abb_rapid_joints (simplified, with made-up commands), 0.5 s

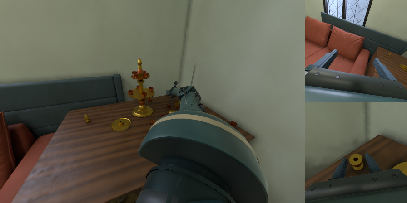R joints 62 85 -103 30 -112 13 62, 262 -970 44, 25 -85 -46, -96 -29 1, 54. L joints 25 119 -13 124 -51 14 -10, 468 313 338, 86 -42 -29, -44 -90 0, 110. Torso joints 268. Base. Head -66 29. Camera 67 -83 443, 36 -80 -48, -91 -41 0
T_ROB_R: MoveAbsJ [62.0,85.3,-102.6,30.4,-112.4,12.6,62.3], v10, fine, tool0;
T_ROB_R: g_MoveTo 54.4;
T_ROB_L: MoveAbsJ [25.0,118.6,-13.0,123.7,-51.1,14.2,-9.7], v10, fine, tool0;
T_ROB_L: g_MoveTo 110.0;
Set_torso [267.6];
Set_base [0.0,0.0,0.0];
Set_head [-65.8,28.6];

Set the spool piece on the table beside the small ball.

T_ROB_R: MoveAbsJ [62.0,85.3,-102.6,30.4,-112.3,12.5,62.3], v10, fine, tool0;
T_ROB_R: g_MoveTo 0.4;
Set_base [0.1,0.1,0.0];
Set_head [-65.7,28.6];
